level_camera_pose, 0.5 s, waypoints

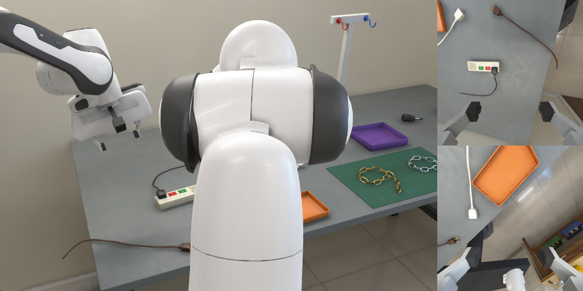R 145 536 881, 23 97 -9, 92 -25 -31, 80. L -250 510 952, 24 97 -8, -87 17 -45, 80. Camera 753, 0 48 88, 100 -1 0
R536634470523597491592475469080 L437628488524597492413517455080

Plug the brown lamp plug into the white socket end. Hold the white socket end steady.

R517668476487595472590500456080
